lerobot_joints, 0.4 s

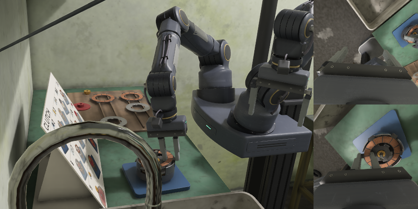R joints -40 76 19 59 -23 66 -1, 385 253 88, -17 9 -98, 88 -44 -20, 27. L joints 9 -28 -24 119 -28 77 18, 178 422 280, 0 0 -100, 71 -70 0, 110. Torso joints 534. Base. Camera 708 1115 611, -28 -89 -37, -96 28 6
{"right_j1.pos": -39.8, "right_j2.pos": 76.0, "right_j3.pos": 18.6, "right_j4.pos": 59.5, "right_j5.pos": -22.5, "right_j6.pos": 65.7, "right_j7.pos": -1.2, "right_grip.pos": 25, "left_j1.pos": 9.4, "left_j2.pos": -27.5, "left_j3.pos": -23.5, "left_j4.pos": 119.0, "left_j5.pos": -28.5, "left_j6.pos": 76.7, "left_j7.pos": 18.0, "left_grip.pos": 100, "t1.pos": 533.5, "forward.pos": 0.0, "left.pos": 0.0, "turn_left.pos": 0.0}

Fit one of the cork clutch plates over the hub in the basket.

{"right_j1.pos": -39.7, "right_j2.pos": 76.0, "right_j3.pos": 18.6, "right_j4.pos": 59.7, "right_j5.pos": -22.5, "right_j6.pos": 65.5, "right_j7.pos": -1.2, "right_grip.pos": 38, "left_j1.pos": 9.4, "left_j2.pos": -27.5, "left_j3.pos": -23.5, "left_j4.pos": 119.0, "left_j5.pos": -28.5, "left_j6.pos": 76.7, "left_j7.pos": 18.1, "left_grip.pos": 100, "t1.pos": 533.5, "forward.pos": 0.0, "left.pos": 0.0, "turn_left.pos": 0.0}
